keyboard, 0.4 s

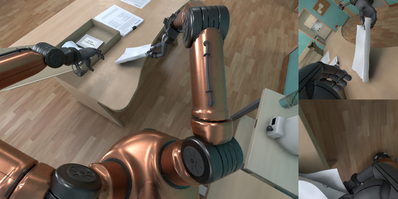R 6 569 565, -91 40 -5, 40 90 -14, 0, tips 13 31 106, 18 42 105, 3 41 106, -10 38 103. L -247 517 446, 9 98 15, -54 18 -82, 60, tips 12 -3 104, 18 -76 105, 3 -75 105, -11 -76 102. Camera 1401, 0 90 44, 100 0 0

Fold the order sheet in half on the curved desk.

R> a17 r52 s12 k7 e7 l15 L> x1
